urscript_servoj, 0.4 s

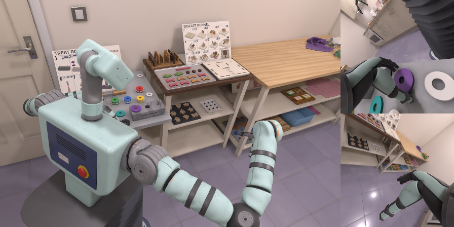R joints -10 84 41 109 110 -90 39, 430 -499 268, 0 0 -100, 100 0 0, 81, tips 13 -10 103, 18 89 104, 3 90 105. L joints 10 59 -14 119 106 -78 -27, 370 252 17, 0 -1 -100, -22 98 -1, 76, tips 13 5 104, 20 -83 105, 6 -83 105. Torso joints 187. Base. Camera -288 -478 942, 67 35 -65, 52 -85 8
servoj([-0.1682, 1.4581, 0.7236, 1.8953, 1.9225, -1.5669, 0.6802]) # right
rq_move(0) # right
set_thumb([0.013, -0.010, 0.103]) # right
set_index([0.018, 0.089, 0.104]) # right
set_middle([0.003, 0.090, 0.105]) # right
servoj([0.1801, 1.0378, -0.2374, 2.0710, 1.8417, -1.3595, -0.4639]) # left
rq_move(15) # left
set_thumb([0.013, 0.005, 0.104]) # left
set_index([0.020, -0.083, 0.105]) # left
set_middle([0.006, -0.083, 0.105]) # left
set_torso([0.187])
set_base([0.000, 0.000, 0.0000])

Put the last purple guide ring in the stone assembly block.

servoj([-0.1677, 1.4588, 0.7225, 1.8951, 1.9222, -1.5662, 0.6803]) # right
servoj([0.1842, 1.0281, -0.2498, 2.0585, 1.8270, -1.3585, -0.4699]) # left
rq_move(20) # left
set_thumb([0.013, 0.003, 0.104]) # left
set_index([0.020, -0.081, 0.105]) # left
set_middle([0.006, -0.082, 0.105]) # left
set_base([0.000, 0.000, -0.0004])
